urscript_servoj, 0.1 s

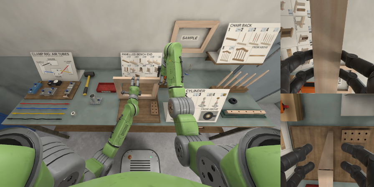R joints -2 21 61 38 118 155 -63, 614 -162 259, 7 7 -100, -100 -1 -7, 49, tips 19 -33 147, 18 32 147, -18 32 147, -18 -32 147. L joints -27 -15 20 102 120 33 38, 609 31 262, 100 -9 -2, 2 -2 100, 37, tips 19 26 146, 18 -27 146, -18 -27 146, -18 26 145. Torso joints 771. Base. Head 0 54. Camera 107 -1 788, 58 0 -81, 0 -100 0
servoj([-0.0398, 0.3585, 1.0652, 0.6694, 2.0591, 2.7035, -1.0941]) # right
rq_move(157) # right
set_thumb([0.019, -0.033, 0.147]) # right
set_index([0.018, 0.032, 0.147]) # right
set_middle([-0.018, 0.032, 0.147]) # right
set_ring([-0.018, -0.032, 0.147]) # right
servoj([-0.4758, -0.2577, 0.3509, 1.7880, 2.1013, 0.5811, 0.6719]) # left
rq_move(181) # left
set_thumb([0.019, 0.026, 0.146]) # left
set_index([0.018, -0.027, 0.146]) # left
set_middle([-0.018, -0.027, 0.146]) # left
set_ring([-0.018, 0.026, 0.145]) # left
set_torso([0.771])
set_base([0.000, 0.000, 0.0000])
set_head([0.0012, 0.9437])

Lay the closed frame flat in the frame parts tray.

servoj([-0.0212, 0.2962, 1.2512, 0.6202, 2.0662, 2.6961, -1.1062]) # right
rq_move(154) # right
set_index([0.018, 0.033, 0.147]) # right
set_middle([-0.018, 0.033, 0.147]) # right
set_ring([-0.018, -0.033, 0.147]) # right
servoj([-0.3873, -0.3122, 0.4246, 1.9072, 2.4464, 0.7439, 0.2544]) # left
rq_move(211) # left
set_thumb([0.019, -0.010, 0.128]) # left
set_index([0.018, 0.021, 0.118]) # left
set_middle([-0.018, 0.021, 0.118]) # left
set_ring([-0.018, -0.022, 0.118]) # left
set_torso([0.773])
set_base([0.000, 0.000, -0.0003])
set_head([0.0022, 0.9434])
